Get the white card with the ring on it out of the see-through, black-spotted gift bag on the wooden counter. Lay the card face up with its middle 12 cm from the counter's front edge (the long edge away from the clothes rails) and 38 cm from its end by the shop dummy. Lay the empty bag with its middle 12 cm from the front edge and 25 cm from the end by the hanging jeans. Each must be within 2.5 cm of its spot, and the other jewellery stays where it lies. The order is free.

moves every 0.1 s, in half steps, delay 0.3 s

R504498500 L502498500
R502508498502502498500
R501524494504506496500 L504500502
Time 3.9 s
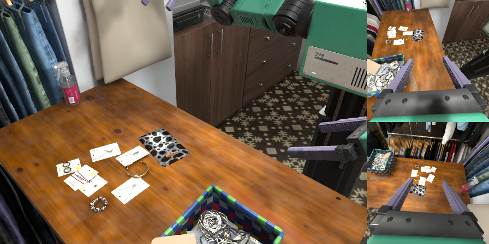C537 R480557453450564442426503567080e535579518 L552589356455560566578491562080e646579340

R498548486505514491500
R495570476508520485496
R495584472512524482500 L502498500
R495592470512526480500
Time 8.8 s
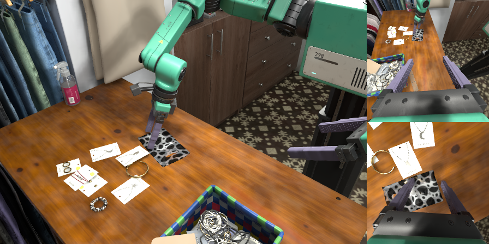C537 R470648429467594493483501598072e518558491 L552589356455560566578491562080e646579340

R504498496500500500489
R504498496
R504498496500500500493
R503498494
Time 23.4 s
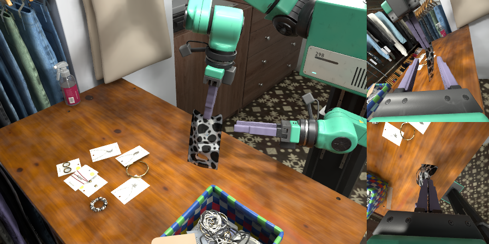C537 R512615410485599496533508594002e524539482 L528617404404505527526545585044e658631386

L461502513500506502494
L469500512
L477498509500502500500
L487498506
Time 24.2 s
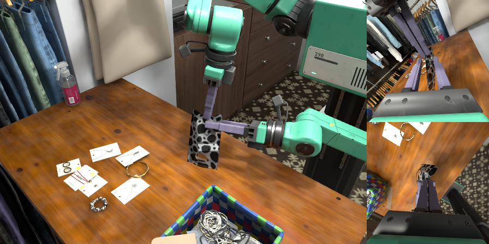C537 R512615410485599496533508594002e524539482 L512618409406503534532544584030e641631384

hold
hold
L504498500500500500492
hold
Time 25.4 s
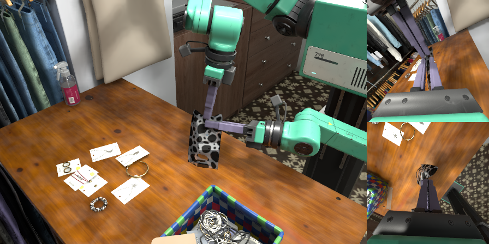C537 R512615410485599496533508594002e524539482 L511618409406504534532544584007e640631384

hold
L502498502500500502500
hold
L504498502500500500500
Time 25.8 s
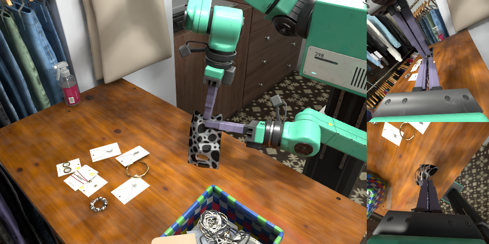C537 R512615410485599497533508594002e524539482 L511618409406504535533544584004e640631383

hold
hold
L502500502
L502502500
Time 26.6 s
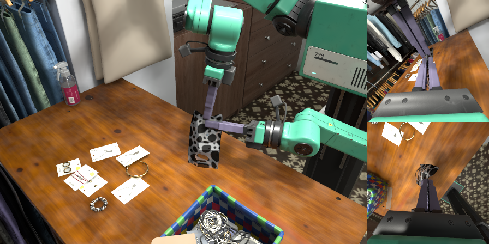C537 R512615410485599497533508594002e524539482 L511618409406503534532544584004e640631384

L500510496
L502510496
hold
hold
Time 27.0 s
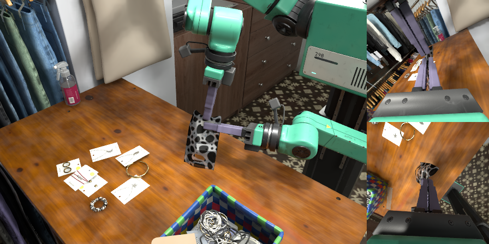C537 R512615410485599496533509594002e524539482 L510620409406502535532544584004e640630383

hold
hold
hold
hold
hold
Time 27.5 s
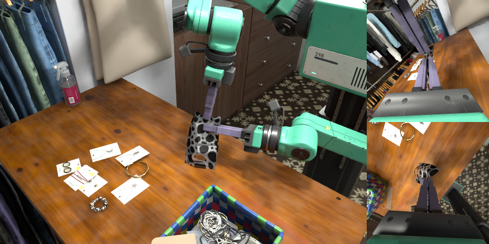C537 R512615410485599496533509594002e524539482 L510621409406503535532544584005e640630382

L502500500500500500507
L502500500500500500523
hold
L504500498
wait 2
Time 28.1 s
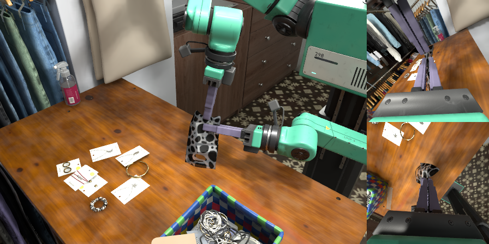C537 R512615410485599496533509594002e524539482 L510621409406503535532544584022e639630382

hold
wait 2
L502496502
hold
hold
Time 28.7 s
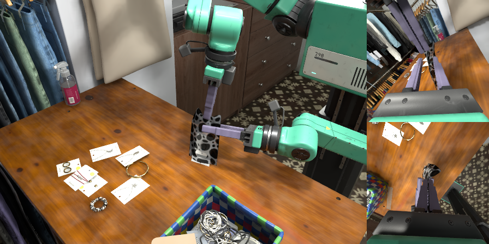C537 R512615410485599496533508594002e524539482 L510621408406503535532544584028e640630382

hold
L514496496
L525496493500500500505
L543498487
R504498502 L554496480500500500508
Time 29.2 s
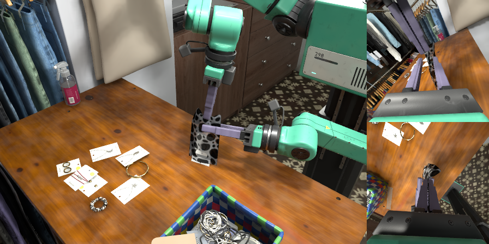C537 R512615410485599496533508594002e524539482 L510621409406503535532544584028e639630382

R505494505500500502500 L562494477500500498500
R505492509 L561490473502500498504
R508488517 L558484465507500491500e554476461
R509484525e501510524 L555476457510500485505e547472458
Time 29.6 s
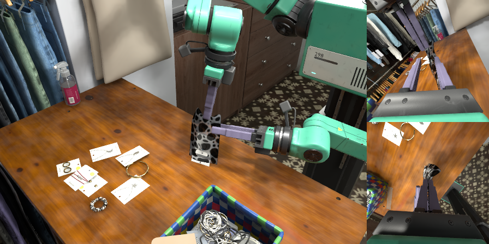C537 R512615410485599496533508594002e524539483 L518620406406503534532544584036e647630380

R509482529 L551468452512500480500e541466455
R509482529 L548462448514498478505e537462455
R512484531 L550460446516498478500e537454451
R512488531 L548464450516500478500e534458460
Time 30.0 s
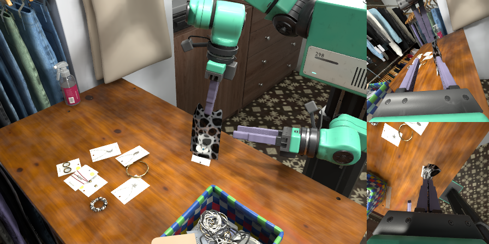C537 R513612414484599496533509594002e524540487 L530617398406508534535538586045e659625373

R509492521 L531476470e511492495
L511490491504500496500e492528531
Le480544553
Le475544561
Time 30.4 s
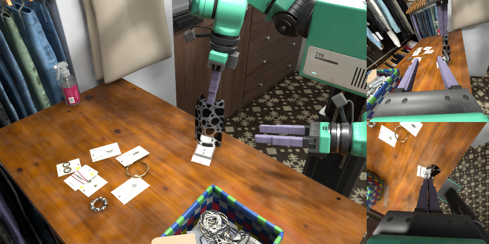C537 R515609420484599496533509594002e525543494 L541610387408519535539522589050e668617364

Le469542564
L502498502e466540566
Le460534571
Le456528572
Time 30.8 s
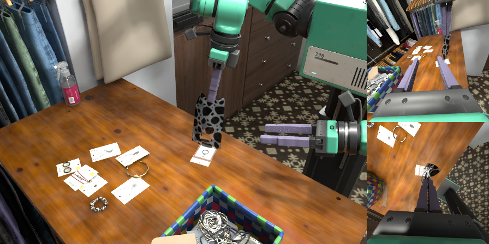C537 R515609421484599497533508594002e525543495 L542609385409521535539520590050e665624373

Le452522572
Le450516572
Le446508571
Le444500571
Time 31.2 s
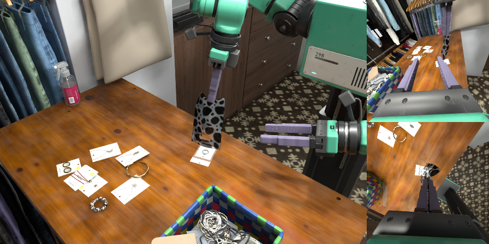C537 R515609421484599497533509594002e525543495 L542608385409520535539520590050e657632389

R505496505 L509492493502500496504e447496548
R508492519 L529480472507500487500e458496499
R512488531 L545468454512500479507
R514488535 L550462448516500478500
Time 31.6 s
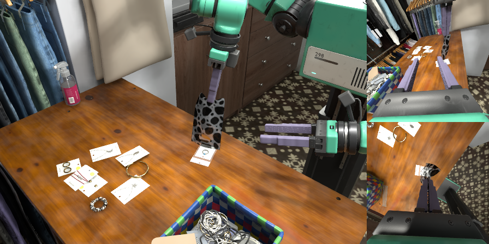C537 R515609421484599497533508594002e525543495 L542608385409521535539520590050e646634405

R514488535 L545466452514500480500
R512488535 L534474466508500485500
R512490531 L522482479505500489500
R509492525
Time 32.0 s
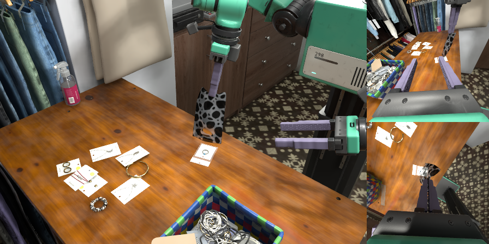C537 R517607426484599496533509594002e526548501 L549603377412529537541508591058e638633400

R506494517 L504498498502500500503
hold
hold
hold
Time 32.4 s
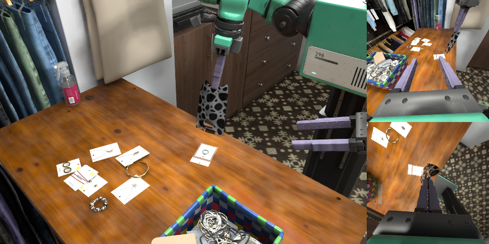C537 R518605432484599496533509594002e527554506 L554599372414535538541500591058e635632392

hold
hold
hold
R491502505500494502500
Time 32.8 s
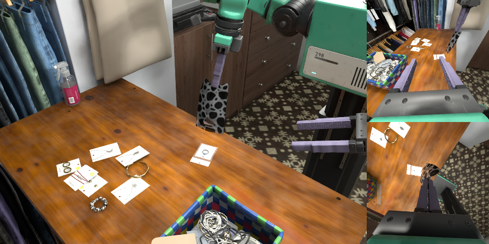C537 R519605433484599497533508594002e527555507 L554599372414534539541500591061e635632392

R475506509498488504500
R453512516499478506500
R438516521499470508500
R428518525497466508500
R428518525497466510500
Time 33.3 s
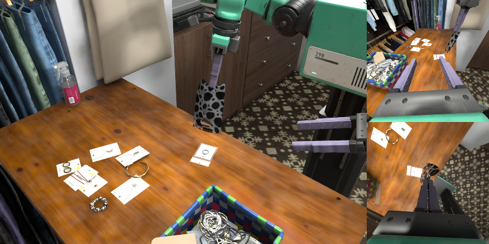C537 R516606434483598495529509595002e527559508 L554599372414534539541500591061e635632392

R428518525499466512500e513570505
R428518525499464512500e515546504
R428518525499464512500 L504498500
R429518527497466512500
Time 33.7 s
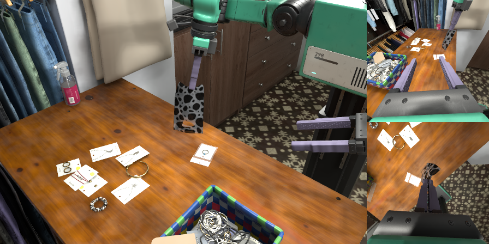C537 R501610439481597488505513599002e528578511 L554599372414534539541500591061e635632392

R427518527497466512500
R426518525499464510500
R428518523499464510500
R430518522497466512500
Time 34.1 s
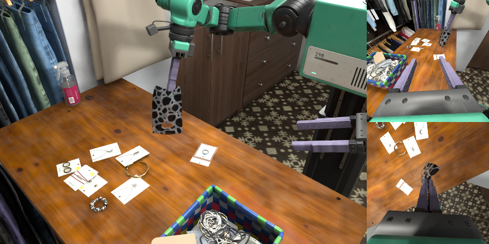C537 R485614444478596481478514597002e531588512 L554599372414534539541500591061e635632392

R437522528497474510500
R446530535497482508500
R457538543498490504500
R465542548500496502500
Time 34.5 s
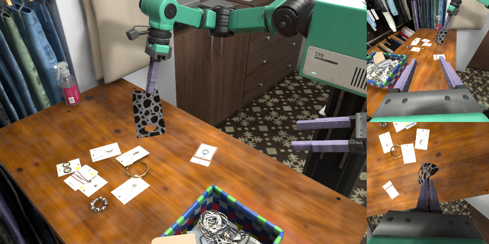C537 R469619449477594474453513587002e531589511 L554599372414534539541500591061e635632392

R469544548
R471546546
R473546543
R477544541
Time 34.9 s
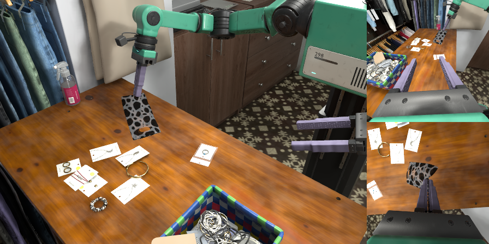C537 R459628458478593470445513582002e532591511 L554599372414534539541500591061e635632392

R478540537
R480538535
R485530526
R490520517
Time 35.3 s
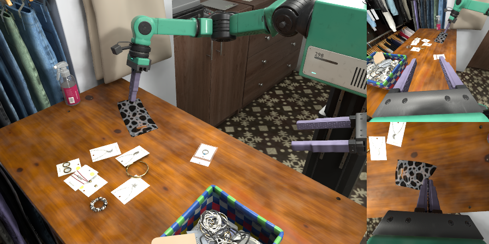C537 R453638467478593470445513582002e533593511 L554599372414534539541500591061e635632392

R497508508
R502500504
hold
hold
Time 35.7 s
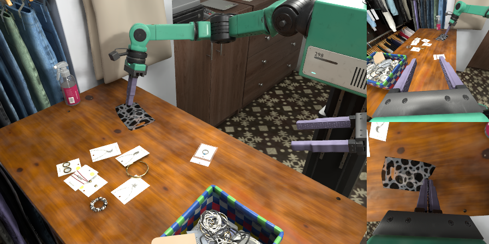C537 R448645473477593471445513582002e532594509 L554599372414534539541500591061e635632392

hold
hold
hold
hold
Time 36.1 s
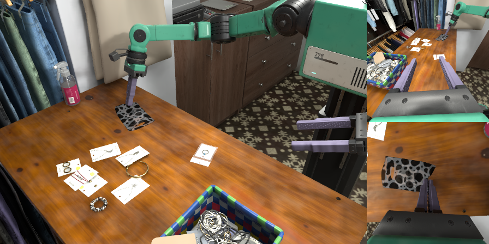C537 R448646474477593471445512583002e532594509 L554599372414534539541500591061e635632392

hold
hold
R502498504
R501500508
R502502514
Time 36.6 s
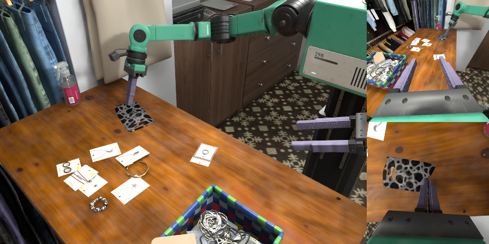C537 R448646474477593471445512583002e532594509 L554599372414534539541500591061e635632392

R502504520
R503506524
R503504522
R504502516
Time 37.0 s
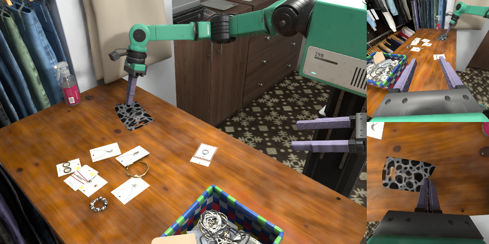C537 R448646476477593471445512583002e532594510 L554599372414534539541500591061e635632392

R503502512500500500512
R499500508
R497496506
R498496504
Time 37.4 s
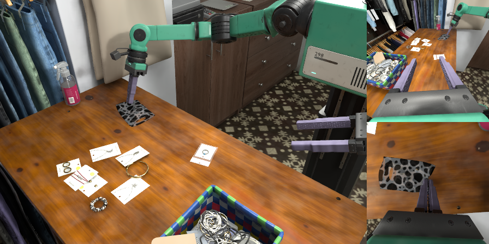C537 R448648480477593471445513582002e533594510 L554599372414534539541500591061e635632392

hold
hold
hold
hold
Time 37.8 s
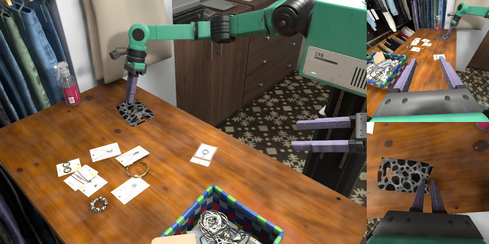C537 R447648481477593471445513582014e532594510 L554599372414534539541500591061e635632392

hold
R502488500
R504474500
R508458497
R515452490500500502505
R531456472
R549468456500500500510
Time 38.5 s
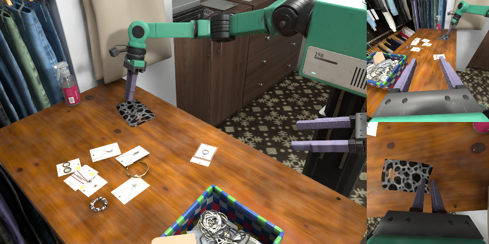C537 R447644481477593471445513582014e532593510 L554599372414534539541500591061e635632392

R564476442e523524511
R571482433500500498505e525528507
R572484431
R574484431500498498503
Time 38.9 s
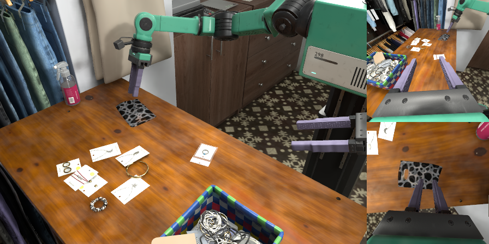C537 R454636474476593471445512583024e535593514 L554599372414534539541500591061e635632392

R575488433
R571492435502496500500
R571500435504494500500
R569504436504494500500
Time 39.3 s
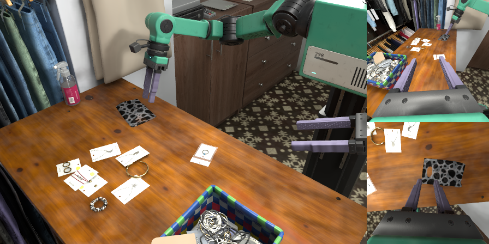C537 R469633459476593471445511583032e540598515 L554599372414534539541500591061e635632392

R567506436504494500500
R567506438504494500500
R569506437504492500500
R569506437506492499500
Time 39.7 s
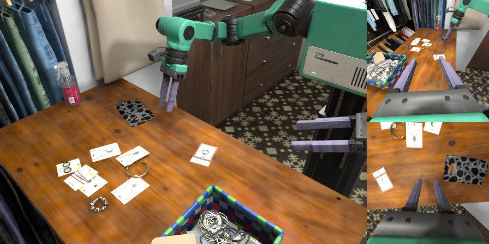C537 R484633446476594474442508581032e541598515 L554599372414534539541500591061e635632392

R567506436506492499500
R567506438504494500500e454460469
R564508442504494500500e465502456
R560506445504494502500
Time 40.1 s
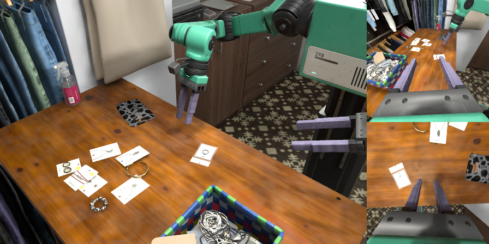C537 R498635432477595477438504578032e535594513 L554599372414534538541500591061e635632392

R549502454502494502500
R536500468502496500500
R522500483
R507498495500498500500
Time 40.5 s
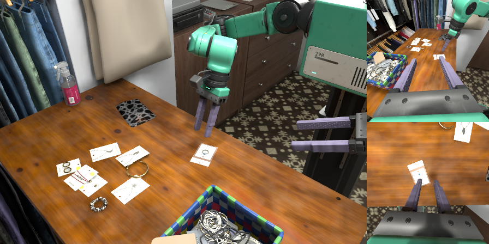C537 R511637420477595480435500576032e527593504 L554599372414534538541500591061e635632392

hold
hold
hold
hold
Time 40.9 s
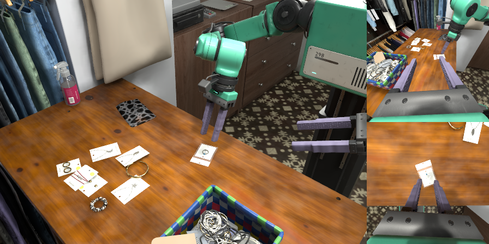C537 R514637417478596481433500575032e526598498 L554599372414534539541500591061e635632392

R500506498
R498516496
R493528493
R491536489
R493536489
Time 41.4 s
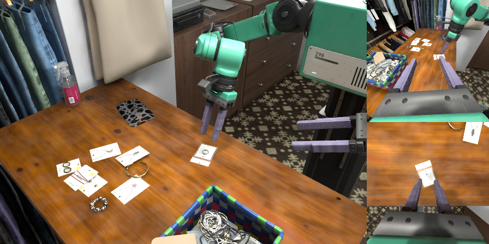C537 R514637417478596480433500575032e526598498 L554599372414534539541500591061e635632392

R495530493
R498522498
R500514502
R502508502
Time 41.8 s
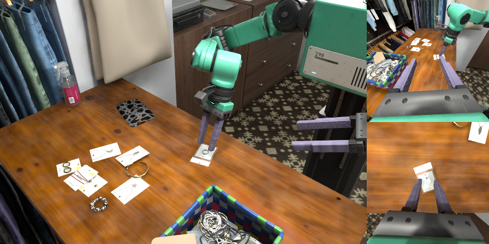C537 R511645414478596481433500575032e527600497 L554599372414534539541500591061e635632392

R502504500
R502502500
hold
hold
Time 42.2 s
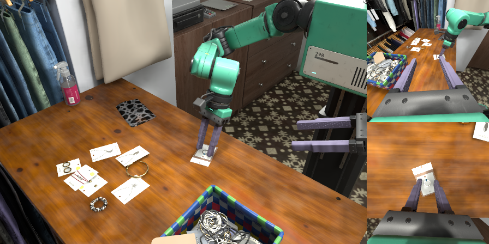C537 R511649414478596480433500575032e528601497 L554599372414534539541500591061e635632392

R502500500500500500495
hold
R502500500500500500495
R502500500500500500497
R502500500500500500495
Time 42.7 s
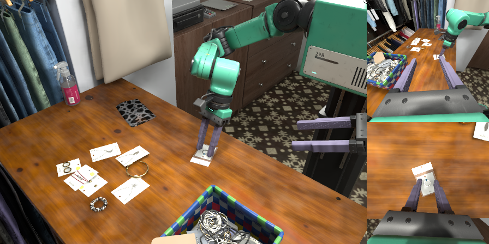C537 R511649414478596480433500575032e528601497 L554599372414534539541500591061e635632392

R502500500500500500495
R502500500500500500495
R502500502500500500496
hold
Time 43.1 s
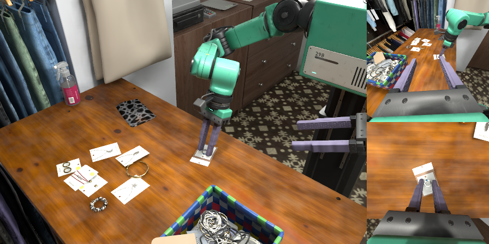C537 R511649414478596480433500575022e528601497 L554599372414534539541500591061e635632392

hold
R502500500500500500497
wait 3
R504500498
R507500493
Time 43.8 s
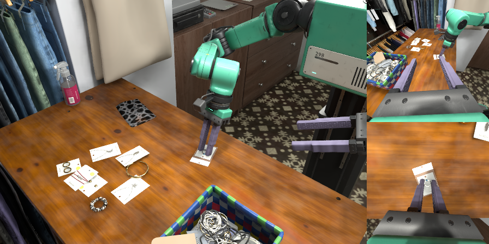C537 R511649414478596480433500575018e528601497 L554599372414534539541500591061e635632392

R512500484
R516500480
R516500478
R516500480
R514500482
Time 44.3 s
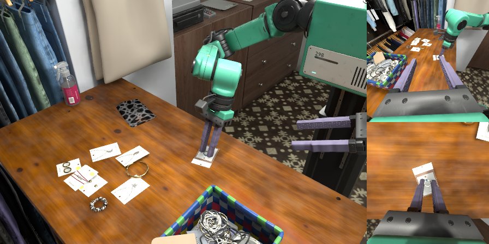C537 R512649412478596481433500575018e528603495 L554599372414534539541500591061e635632392

R509500489
R505500495
hold
hold
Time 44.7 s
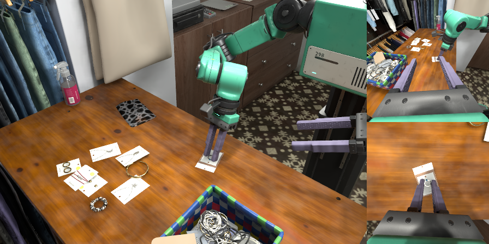C537 R515649408478596481433500575018e528606491 L554599372414534539541500591061e635632392

R502500500500500500507
R502498500
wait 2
R502490502
R502478502500500500510
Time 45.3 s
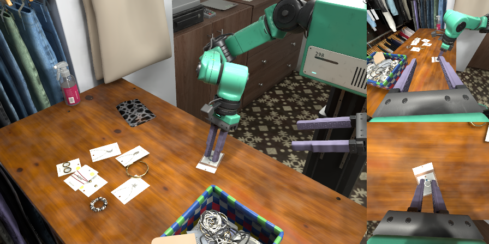C537 R515649408478596481433500575024e528606490 L554599372414534539541500591061e635632392

R507458505
R511438507500500500519
R513424511
R516418512500500500518e473460493
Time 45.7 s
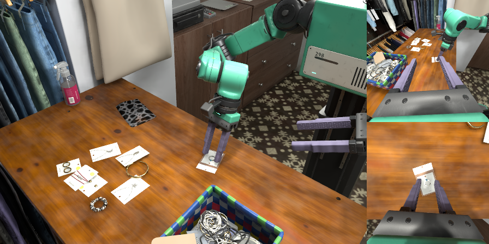C537 R515647408478596481433500575035e527606490 L554599372414534539541500591061e635632392

R516416514e467444496
R516420516500500500508e473446493
R514438513e481458496
R509458507e487468495
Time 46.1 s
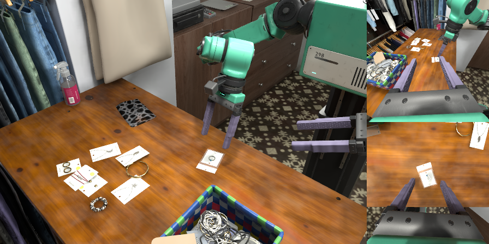C537 R518632409478595480433500575072e523600488 L554599372414534539541500591061e635632392

R506480503e494480497
R504494502
hold
hold
